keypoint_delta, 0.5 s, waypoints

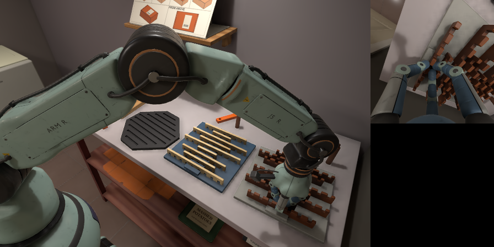R 253 559 331, 0 100 0, 55 0 83, 8, tips 0 -15 147, 7 5 147, -11 6 147. Camera 1455, -2 63 78, 100 3 0

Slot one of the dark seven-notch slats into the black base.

R493473509504500506495500492t500511495i488492492m514492492
